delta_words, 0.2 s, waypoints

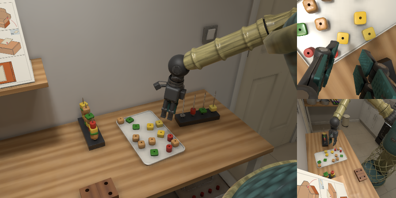R 94 675 915, -12 99 5, 36 0 93, 38. Base. Camera 814, 0 55 83, 100 -1 0

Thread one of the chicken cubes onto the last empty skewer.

R left 28 down 27 near 21 tipnear 1 ccw 9 tipright 3 B500500500
